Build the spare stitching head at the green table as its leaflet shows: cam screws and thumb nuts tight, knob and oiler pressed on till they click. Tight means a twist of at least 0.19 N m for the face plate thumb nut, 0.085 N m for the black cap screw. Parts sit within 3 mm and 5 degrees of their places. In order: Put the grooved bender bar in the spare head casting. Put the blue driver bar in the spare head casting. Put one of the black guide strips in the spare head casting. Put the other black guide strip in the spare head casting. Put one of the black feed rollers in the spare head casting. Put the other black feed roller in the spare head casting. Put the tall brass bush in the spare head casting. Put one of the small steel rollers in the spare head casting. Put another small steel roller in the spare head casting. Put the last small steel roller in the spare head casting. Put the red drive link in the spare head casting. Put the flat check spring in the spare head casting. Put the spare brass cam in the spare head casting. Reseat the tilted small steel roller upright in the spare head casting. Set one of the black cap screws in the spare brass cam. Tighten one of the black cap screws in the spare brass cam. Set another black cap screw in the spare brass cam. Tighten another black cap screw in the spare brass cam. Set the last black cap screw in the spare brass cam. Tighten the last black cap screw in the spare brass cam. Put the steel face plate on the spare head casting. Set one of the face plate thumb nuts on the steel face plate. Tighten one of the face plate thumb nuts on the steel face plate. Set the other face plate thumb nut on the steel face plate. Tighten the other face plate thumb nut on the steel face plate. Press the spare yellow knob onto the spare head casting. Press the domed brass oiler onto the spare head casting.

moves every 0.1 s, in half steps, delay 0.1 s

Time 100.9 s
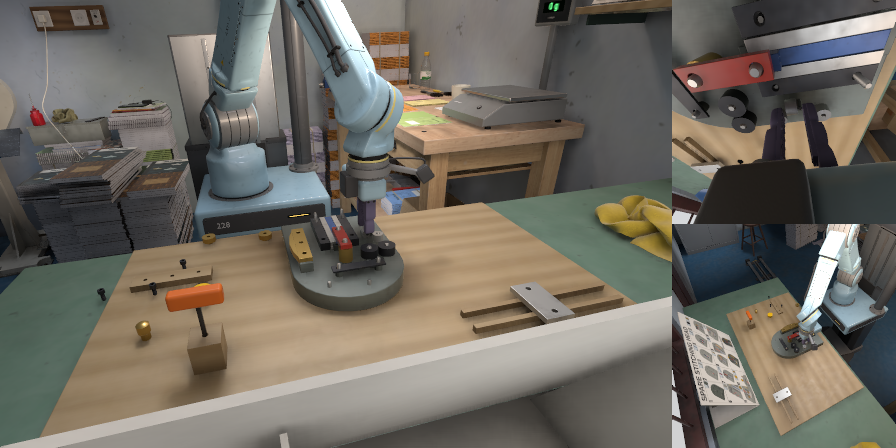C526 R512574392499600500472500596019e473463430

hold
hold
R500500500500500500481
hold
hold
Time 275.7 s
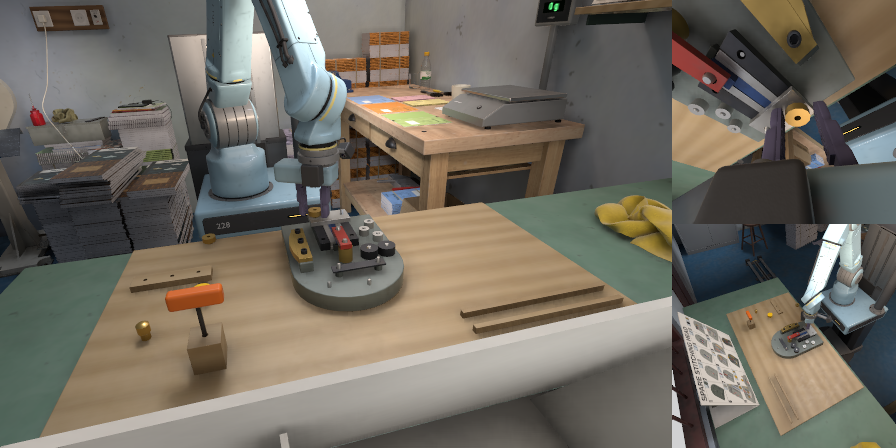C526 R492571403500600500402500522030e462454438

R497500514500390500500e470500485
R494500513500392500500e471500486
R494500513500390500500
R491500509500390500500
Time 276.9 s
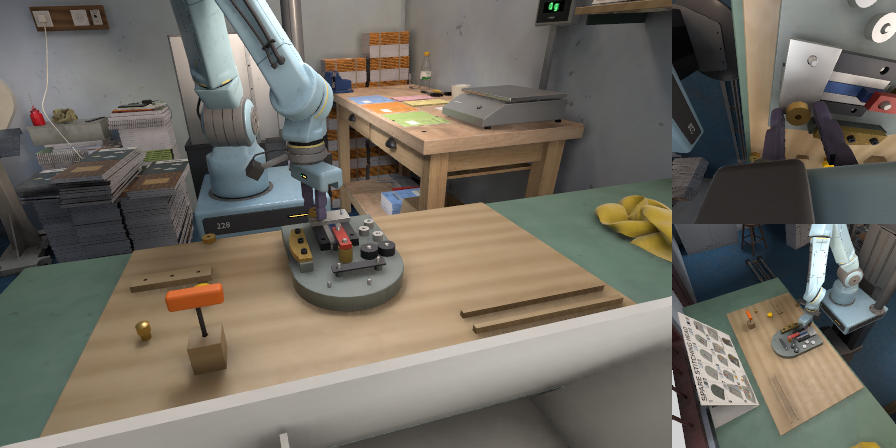C526 R486571406500600500565500424030e441456428

R495502488500390500500
R497502487500404500500e466520470
R500500491500424500500
R501500494500454500500
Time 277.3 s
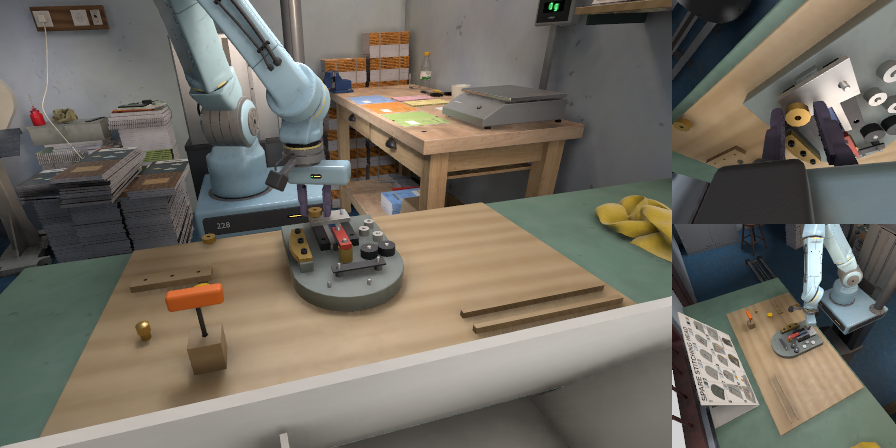C526 R485571404499600500599501490030e434460422

hold
hold
hold
R502500501500500500470
hold
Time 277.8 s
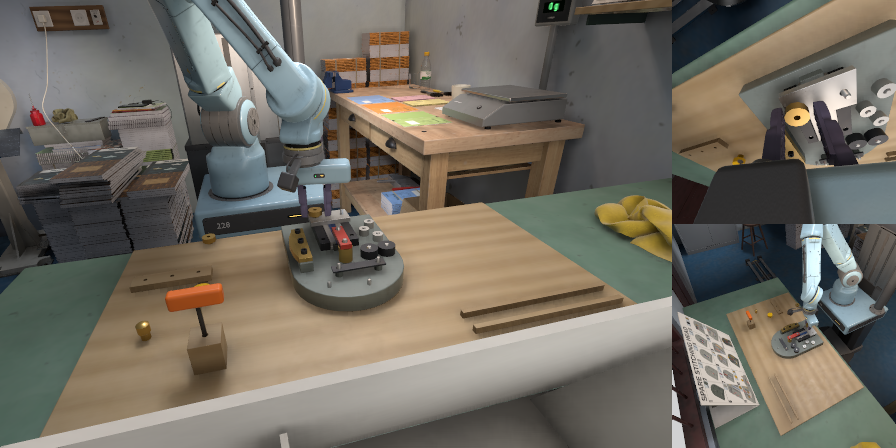C526 R486571404499600500600501503030e432461420

R500500500
hold
hold
hold
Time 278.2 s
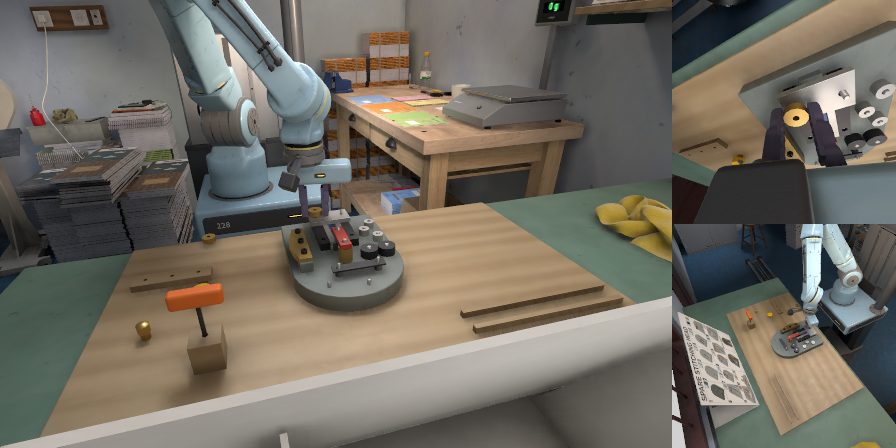C526 R486571404499600500600501503024e433461420

R500500500500512500500
R501500503500536500500
R502500505500564500500
R503500508500590500500
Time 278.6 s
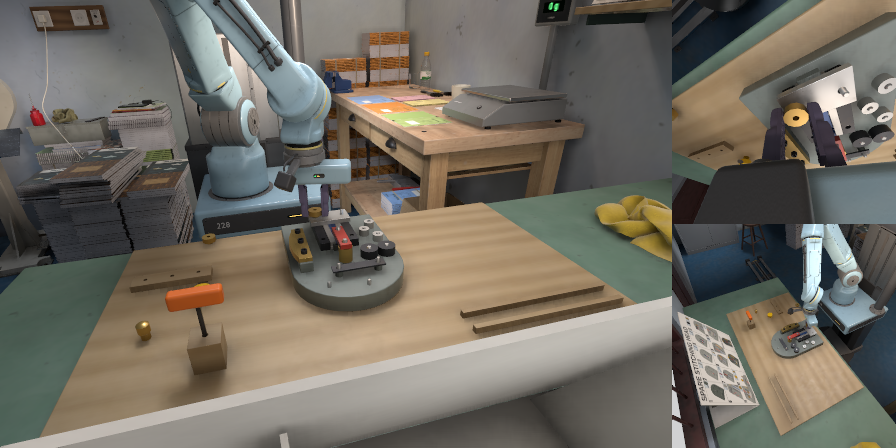C526 R486571404499600500600501491024e434460421

R505500507500606500500
R507500508500608500500
R508500506500610500500
R510500503500610500500
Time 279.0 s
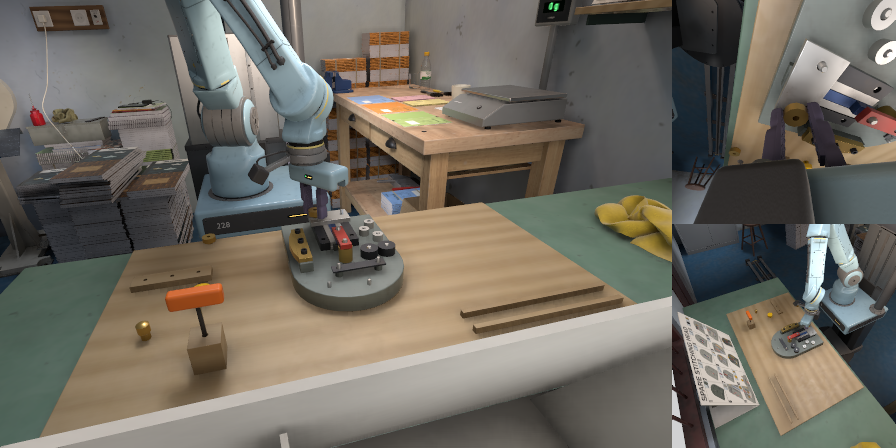C526 R487571406500600500567500426024e440457426

R511500501500610500500
R510500498499610502500
R508500497499610502500
R509500496500610500500
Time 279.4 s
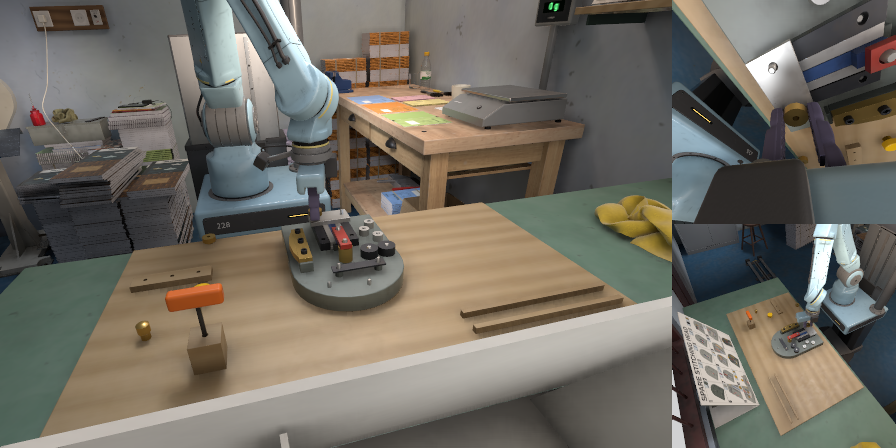C526 R489571407500600500490500400024e448455431

R508500493500610500500
R506500492500610500500e526500511
R504500491502612501500e524500510
R501500489502610501500e525500513
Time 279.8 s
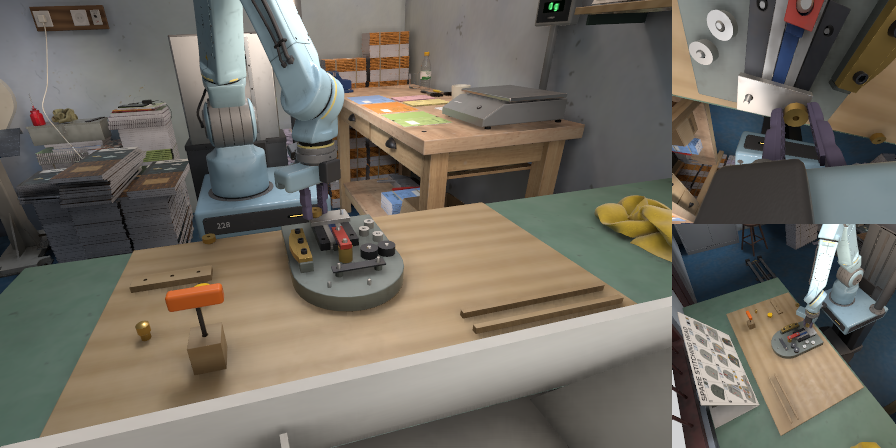C526 R491572405500600500420500440024e454454435

R498500490500610500500e525500513
R496500489500612500500e525500513
R496500491502612501500e525500513
R493500492502610501500e522502513
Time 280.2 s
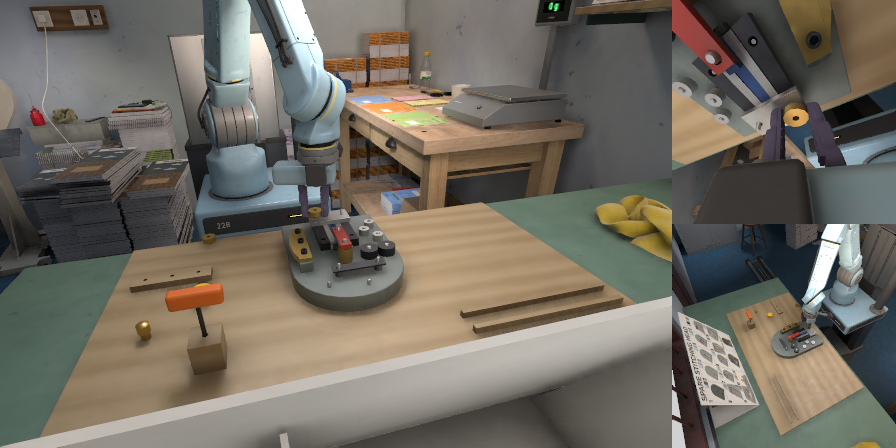C526 R492572403500600500402500520024e460454438

R492500494502608501500e521502513
R489500495502610501500
R488500496502610501500
R487500498501610503500
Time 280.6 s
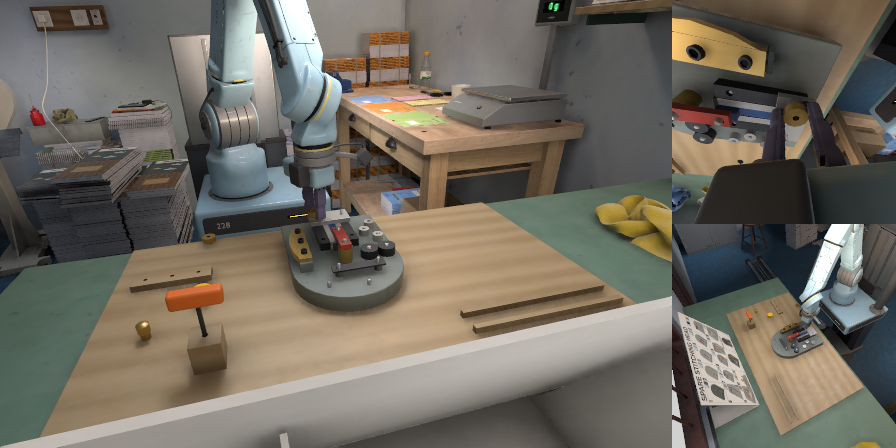C526 R490572401500600500449500586024e465454441

R488500501502610501500
R489500504500610500500
R489500504500604500500
R493500505500586500500
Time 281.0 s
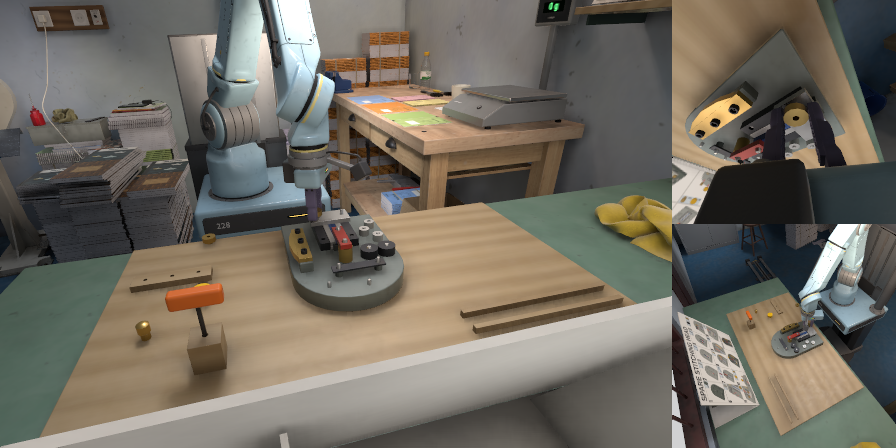C526 R488572401500600500529500596024e470454445

R496500504500560500500
R498500504500530500500
hold
R500500500
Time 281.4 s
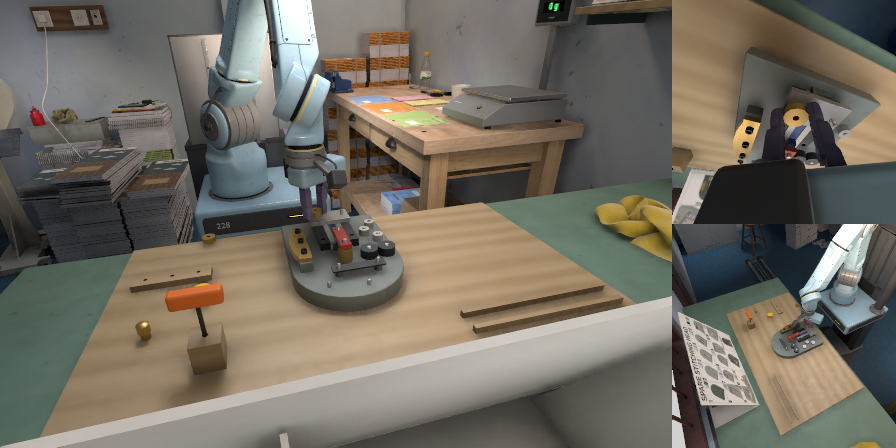C526 R487572402500600500570500572024e474455447

hold
R500500500500500500510
R500500500500500500506
hold
hold
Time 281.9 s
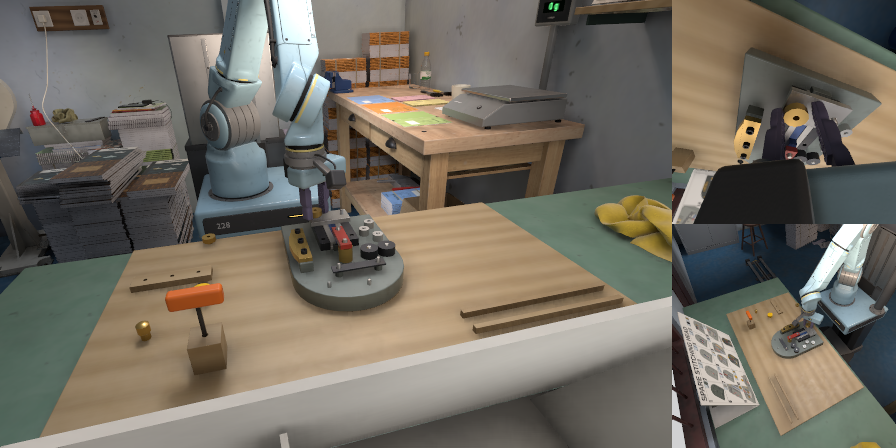C526 R487572402500600500570500571030e474455447

R501500498500490500500
R502500496500464500500
R504500493500436500500
R508500493500410500500
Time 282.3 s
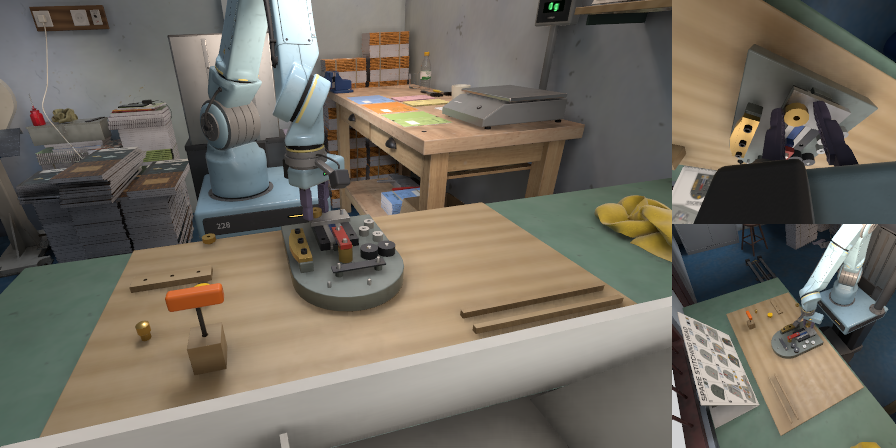C526 R487572401500600500561500579030e473454446

R512500495500396500500e473500478
R514500498500390500500e473500478
R513500502500392500500e479500480
R513500504500390500500e479500483
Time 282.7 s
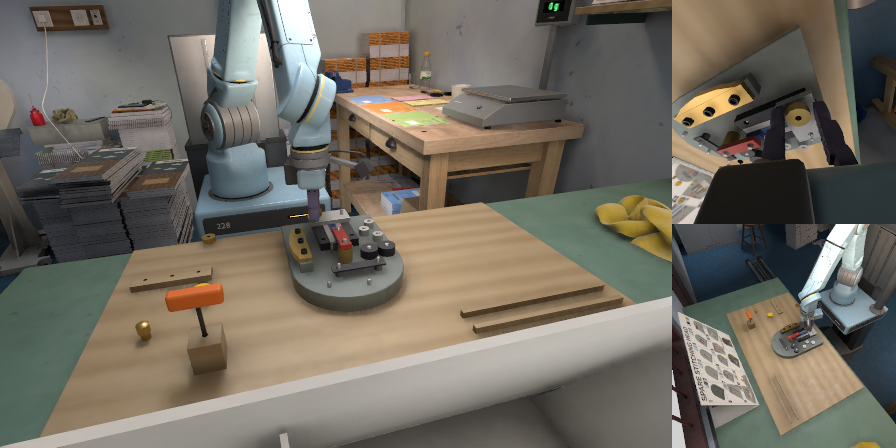C526 R489572400500600500491500600030e468454442

R513500506500390500500e479500485
R511500510500390500500
R508500511500390500500
R505500512500392500500
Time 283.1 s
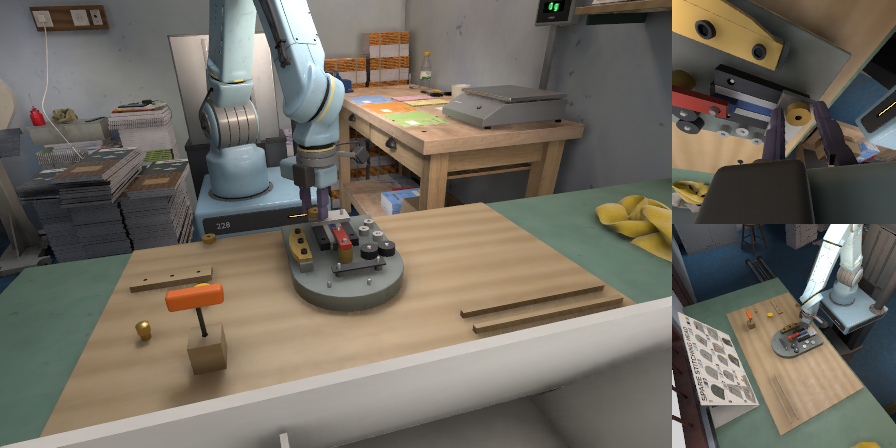C526 R492572402500600500420500560030e463454439

R502500514500390500500
R499500515500392500500
R497500514500390500500
R494500513500390500500
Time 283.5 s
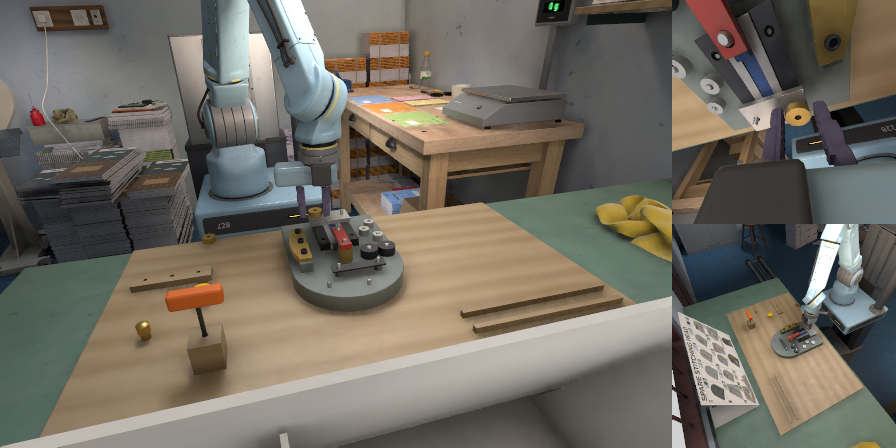C526 R492572404500600500402500481030e458454436

R492500512500390500500
R489500508500390500500
R488500505500392500500
R487500504500392500500
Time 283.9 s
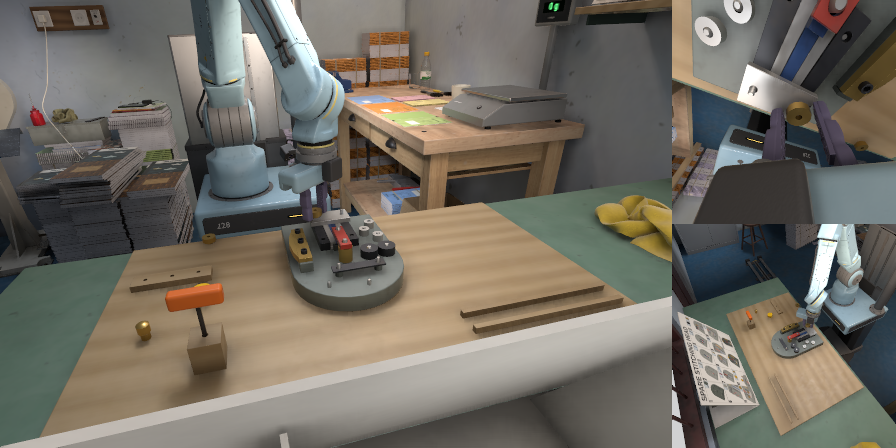C526 R491572407500600500448500414030e452454433

R486500502500392500500e462506479
R486500497500390500500
R487500496501390498500
R489500495501390498500
